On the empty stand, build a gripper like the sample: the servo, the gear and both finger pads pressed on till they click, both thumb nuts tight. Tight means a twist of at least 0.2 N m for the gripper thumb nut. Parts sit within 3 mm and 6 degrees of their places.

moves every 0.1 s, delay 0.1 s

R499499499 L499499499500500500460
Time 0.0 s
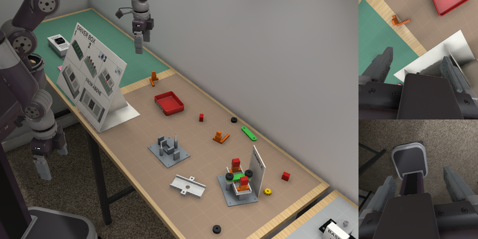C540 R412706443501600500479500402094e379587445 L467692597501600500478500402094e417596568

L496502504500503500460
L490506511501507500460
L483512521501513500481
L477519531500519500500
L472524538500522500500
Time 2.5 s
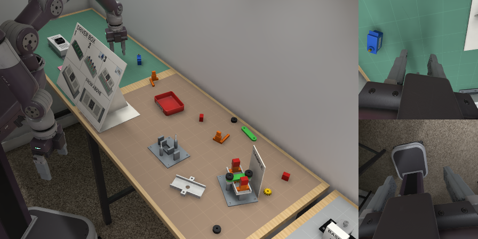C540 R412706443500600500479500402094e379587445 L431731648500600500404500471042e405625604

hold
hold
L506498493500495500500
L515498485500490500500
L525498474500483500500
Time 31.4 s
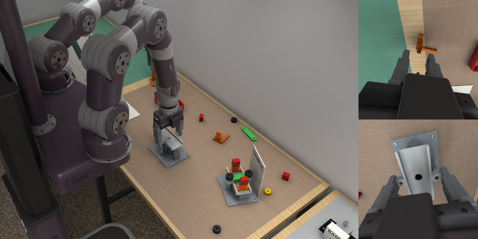C540 R496731501500600501421501439081e482609479 L474730619500600500535500406034e443629575

R500513498
R500511499
R500508499
R500504499
R500502498
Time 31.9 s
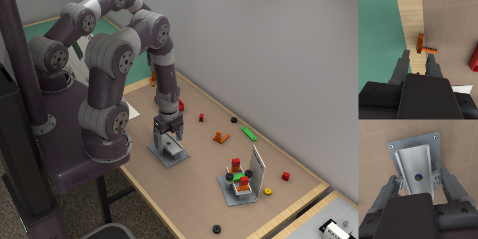C540 R496736501500600501420501439081e484613481 L474730619500600500535500406034e443629574

R500502498
L500499499
hold
hold
R499503498500500500514
hold
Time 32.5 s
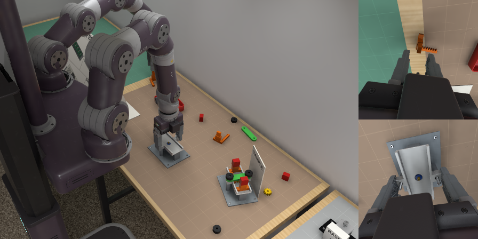C540 R496736501500600501420501439090e484613481 L474730619500600500535500406034e443629575

hold
R500499499
hold
hold
hold
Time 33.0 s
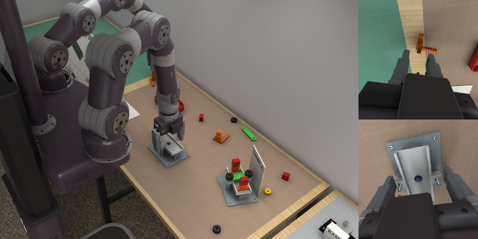C540 R496737500500600501420501439094e484614482 L474730619500600500535500406034e443629574

R500499499
hold
R500494499
R500484499499500500500
R501472498
R503462497500502500500
R512458492500507500460
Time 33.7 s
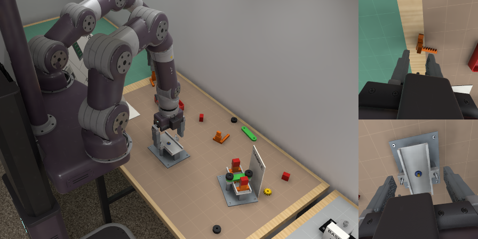C540 R497728500500600500420500440094e481605477 L474730619500600500535500406034e443629575

R526460485500514500460
R539466478499521501465
R546473474499525501500
R550480472499526500500
R551485470499527499500
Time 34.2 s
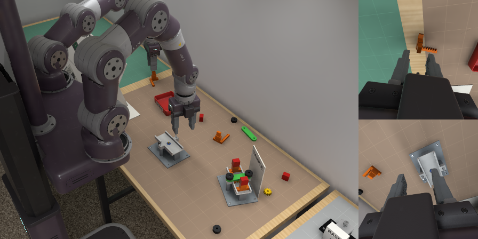C540 R515710491499600501405500469050e487595463 L474730619500600500535500406034e443629575

R551488470499528499500
R552490470499528499500
R553492470499528499500
R553494469499528499500
R552496470499528499500
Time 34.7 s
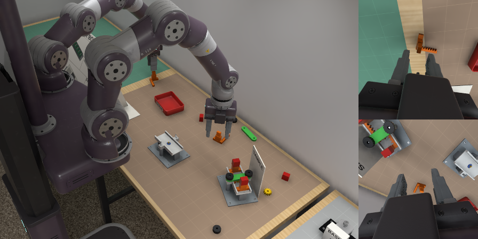C540 R543704475499600501402499520050e500598455 L474730619500600500535500406034e443629575

R552498470499528499500
R552500470499528499500
R551502470499527499500
R545504474499524499500
R537505478500520499500
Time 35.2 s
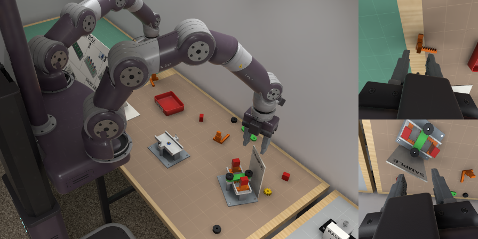C540 R570704460499600500424499565050e516609449 L474730619500600500535500406034e443628574

R527507484500515498500
R517508490500509498500
R508506494499505499500
hold
hold
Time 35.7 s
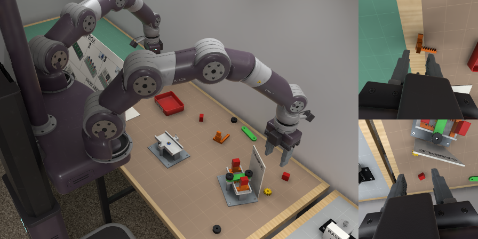C540 R581707454499600500439500579050e522616446 L474730619500600500535500406034e443628574

hold
hold
hold
R499499501
hold
hold
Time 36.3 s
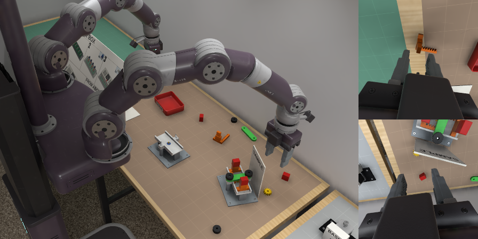C540 R581707455500600499439500579050e522616447 L474730619500600500535500406034e443628575

hold
R499513500497496503488e511511505 Le501503500
R500525501494492506500
R501527501494491506500
R500517500496494504500
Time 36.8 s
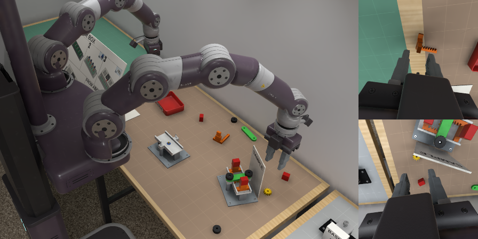C540 R582716455493600493432501573038e527622449 L474730619500600500535500406034e443629574

R498507499
R497500499
hold
hold
hold
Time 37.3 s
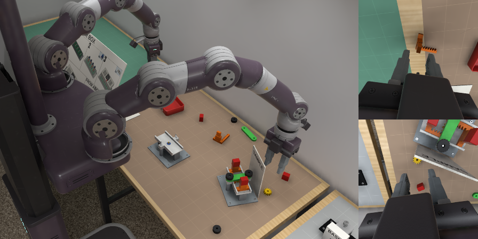C540 R581718455492599491430501572038e529623450 L474730619500600500535500406034e443629574

R500499500500498500500
R502499498502489500500
R505499496503478499500
R506501495504468499500
R506504496505462499500
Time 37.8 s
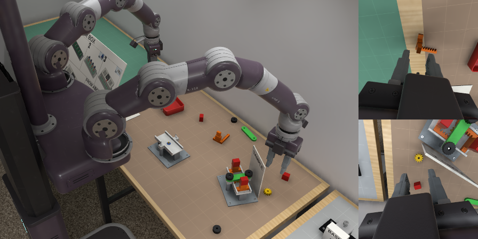C540 R583718454495600493412499548038e529623449 L474730619500600500535500406034e443629574

R504509497505460499500
R502513499505461498518
R500517500505467499500
R499519500504475499500
R499518500502484499500
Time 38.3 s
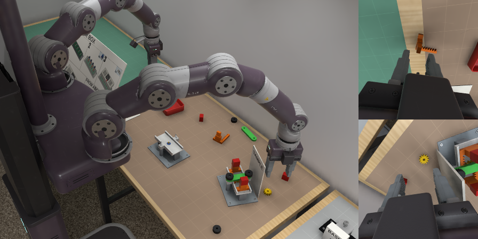C540 R585726454499600499401499485056e530627447 L474730619500600500535500406034e443629574

R499514500501492499500
R498508500
hold
hold
hold
R499505499500500500512
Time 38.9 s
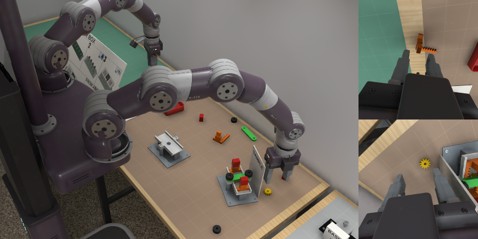C540 R585730454500600500402500478056e531630447 L474730619500600500535500406034e443629574

R499511499
R499517499
R499520500
R498521500
R499519500
